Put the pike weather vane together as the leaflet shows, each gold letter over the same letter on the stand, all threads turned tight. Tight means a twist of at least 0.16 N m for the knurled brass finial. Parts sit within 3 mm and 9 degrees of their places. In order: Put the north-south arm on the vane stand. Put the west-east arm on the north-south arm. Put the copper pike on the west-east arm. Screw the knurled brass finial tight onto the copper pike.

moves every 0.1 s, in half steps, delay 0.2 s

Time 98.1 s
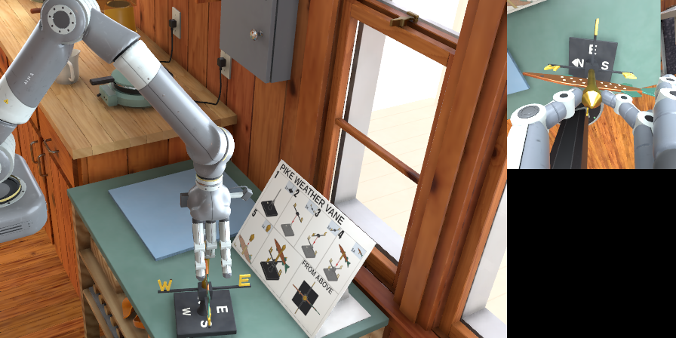C532 R487751554500600500502500400023t500476676i530602674m500522678r470599675e412624580

R497498499500604500500
R496498500500604500500
R496498500500604500500
R496496502500604500500
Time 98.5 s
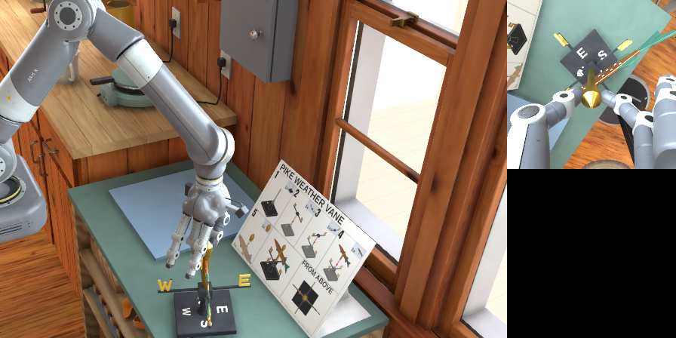C532 R487751553500600500429500430023t500476676i530602674m500522678r470599675e413626588

R498498501500604500500
R498498501500604500500
R498496501500602500500
R498496501500590500500e504522538
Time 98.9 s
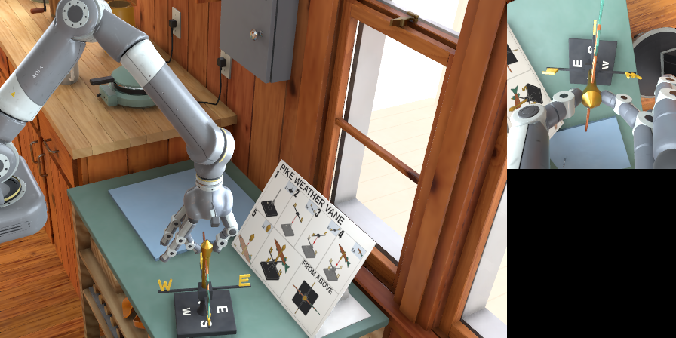C532 R487751553500600500400500503023t500476676i530602674m500522678r470599675e415631598

R498498501500574500500t500517494i500506497m500475490r500499500
R498496501500546500500t500508497i500503499m500488496e503520531
R498496501499516498500t500499500i500499501m500501500r500501500
Rt500498500m500502500r500501500
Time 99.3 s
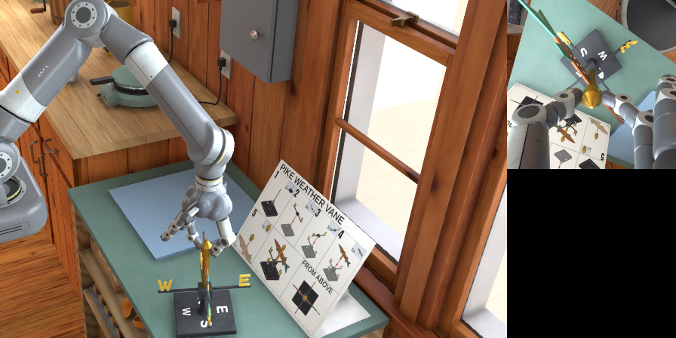C532 R487751553500600500421500562024t500476676i530605672m500522678r470598675e417637606

R498498501500500500500t500498500m500503500
R500500500t500497500m500503500
Rt500497500i500504497r500504497
hold
